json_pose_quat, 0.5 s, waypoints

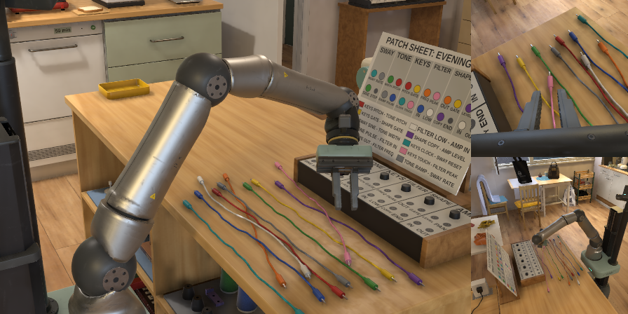R 519 -92 94, -36 -61 -71, -86 51 0, 21. Base. Camera -234 -982 677, 45 80 -39, 87 -49 0
{"arm": {"position": [0.519, -0.092, 0.094], "rotation": [0.332, 0.457, -0.803, 0.191], "gripper": 0.021}, "base": [0.000, 0.000, 0.000]}

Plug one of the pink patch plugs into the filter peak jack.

{"arm": {"position": [0.519, -0.092, 0.057], "rotation": [0.330, 0.457, -0.804, 0.188]}}
